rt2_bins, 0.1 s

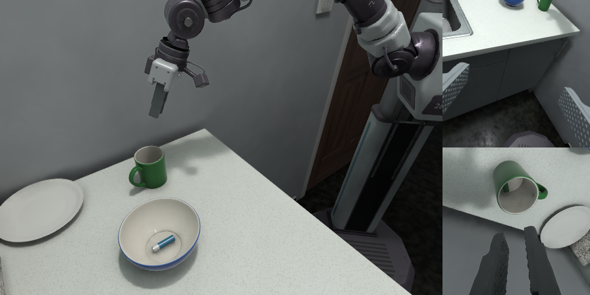R 317 -786 192, 16 -34 -93, 99 2 16, 19. L 357 24 286, 13 -86 -49, -99 -16 1, 104. Camera 854 -561 536, -78 -10 -62, -13 99 1

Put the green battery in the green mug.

1 128 128 128 128 128 128 208 128 128 128 128 128 128 0
